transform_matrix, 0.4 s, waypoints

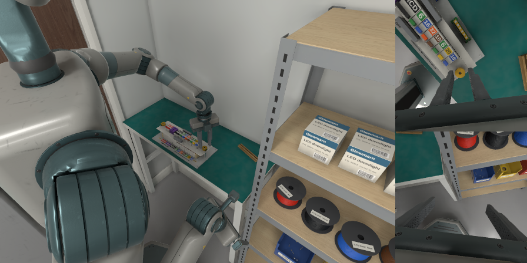R 372 -162 133, 46 12 -88, 3 -99 -12, 128. L 516 265 93, -1 0 -100, 99 -15 -1, 36. Base. Camera 122 -442 883, 34 67 -66, 87 -49 -5
right matrix: 0.886 0.029 0.463 0.372 -0.029 -0.993 0.117 -0.162 0.463 -0.117 -0.879 0.133; gripper: 0.128
left matrix: 0.153 0.988 -0.006 0.516 0.988 -0.153 0.002 0.265 0.001 -0.007 -1.000 0.093; gripper: 0.036
base: 0.000 0.000 0.000

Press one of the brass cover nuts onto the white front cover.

right matrix: 0.885 0.029 0.464 0.372 -0.029 -0.993 0.118 -0.161 0.464 -0.118 -0.878 0.133
left matrix: 0.152 0.988 -0.002 0.516 0.988 -0.152 -0.001 0.265 -0.001 -0.002 -1.000 0.073
